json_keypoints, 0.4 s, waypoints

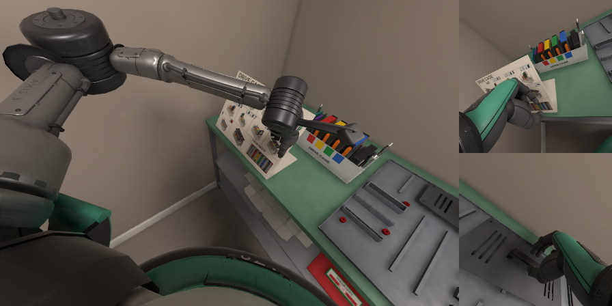R 445 -726 66, 10 -9 -99, 77 -63 13, 24, tips 15 28 124, 24 67 125, 6 68 125, -10 40 65, -21 39 59. L 399 -41 241, 0 0 -100, -97 26 0, 9, tips 15 -30 124, 15 -63 125, 7 -44 75, -10 -41 66, -22 -39 59. Base. Head 17 49. Camera 86 21 567, 61 19 -77, 28 -96 -1
{"right": {"points": [433.4, -714.8, 184.6, 428.4, -711.7, 62.7, 462.2, -739.4, 68.6], "thumb": [15.4, 28.3, 123.7], "index": [23.6, 66.9, 125.0], "middle": [6.1, 68.0, 124.8], "ring": [-10.1, 40.2, 65.3], "little": [-21.0, 39.0, 59.2]}, "left": {"points": [399.7, -40.8, 360.5, 385.6, -37.6, 240.5, 413.2, -45.0, 240.5], "thumb": [15.1, -30.1, 124.3], "index": [15.1, -63.3, 125.4], "middle": [6.6, -43.9, 74.6], "ring": [-10.0, -40.6, 65.9], "little": [-21.7, -39.4, 59.3]}, "base": [0.0, 0.0, 0.000], "head": [0.288, 0.849]}

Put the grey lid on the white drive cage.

{"right": {"points": [434.8, -713.2, 170.1, 428.1, -709.0, 48.0, 465.0, -739.2, 54.4], "thumb": [15.0, 25.4, 124.3], "index": [23.6, 66.5, 125.3], "middle": [6.1, 67.8, 124.7], "ring": [-10.2, 40.3, 66.3], "little": [-20.6, 39.0, 59.9]}, "left": {"points": [400.3, -39.7, 360.3, 386.1, -36.7, 240.3, 413.8, -44.1, 240.3], "thumb": [14.6, -30.5, 124.9], "index": [15.0, -63.2, 125.9], "middle": [6.6, -43.8, 74.5], "ring": [-10.0, -40.7, 65.4], "little": [-21.3, -39.4, 58.5]}, "head": [0.287, 0.847]}
